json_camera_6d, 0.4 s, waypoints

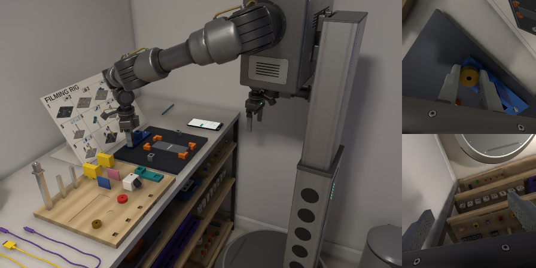R 247 -47 1493, 2 88 48, -51 42 -75, 110. L -292 32 1339, 3 88 48, -7 -48 88, 26. Base. Camera 703, -2 -88 -48
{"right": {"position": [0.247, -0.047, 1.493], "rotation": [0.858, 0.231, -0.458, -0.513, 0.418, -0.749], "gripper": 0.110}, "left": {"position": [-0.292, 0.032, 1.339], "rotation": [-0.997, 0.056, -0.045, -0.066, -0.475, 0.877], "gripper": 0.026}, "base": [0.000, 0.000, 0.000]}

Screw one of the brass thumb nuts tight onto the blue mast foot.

{"right": {"position": [0.247, -0.047, 1.493], "rotation": [0.858, 0.231, -0.459, -0.513, 0.419, -0.749], "gripper": 0.110}, "left": {"position": [-0.293, 0.032, 1.339], "rotation": [-0.640, -0.352, 0.683, 0.768, -0.321, 0.554], "gripper": 0.000}, "base": [0.000, 0.000, 0.000]}
